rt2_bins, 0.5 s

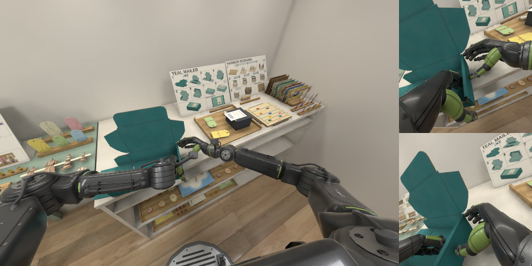R 520 -24 900, -1 91 -41, 99 6 11, 74, tips 12 1 124, 21 92 125, 4 88 125, -12 86 121, -27 86 110. L 426 -4 879, 6 -29 -95, -96 -27 2, 73, tips 15 -3 125, 23 -90 126, 4 -91 125, -12 -91 122, -28 -93 108. Base. Camera 104 -19 1403, 71 -16 -69, -22 -98 0

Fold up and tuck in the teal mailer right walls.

0 128 128 128 128 128 128 67 127 127 128 128 128 128 128 129 128 128 127 128 128 128 128 128 128 118 129 128 128 68 128 128 128 126 128 128 128 128 128 128 128 128 128 128 128 128 128 128
